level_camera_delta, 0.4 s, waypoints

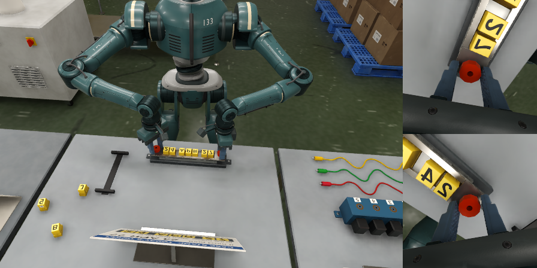R -162 765 683, 1 100 1, -65 1 -76, 33. L 90 765 664, 0 100 -1, -11 1 99, 33. Base. Camera 822, 1 71 71, 100 -2 0

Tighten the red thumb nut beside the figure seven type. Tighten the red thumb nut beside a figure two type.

R500500500499397499500 L500500500500397501500 B500500500
